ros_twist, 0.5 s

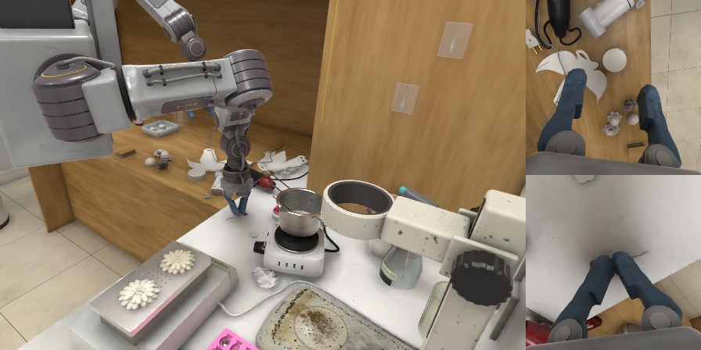R 351 -90 28, 3 -9 -100, -100 -7 -2, 0. L 340 179 209, 3 -21 -98, -99 -13 0, 50. Base. Camera 66 -769 530, 41 78 -47, 90 -44 5

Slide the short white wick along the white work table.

right_twist: {linear: {x: 0.002, y: -0.020, z: 0.010}, angular: {x: -0.33, y: -0.06, z: 0.50}}
right_gripper: {position: 0.000}
left_twist: {linear: {x: 0.000, y: 0.000, z: 0.000}, angular: {x: 0.00, y: 0.00, z: 0.00}}
left_gripper: {position: 0.050}
cmd_vel: {linear: {x: 0.000, y: 0.000}, angular: {z: 0.000}}
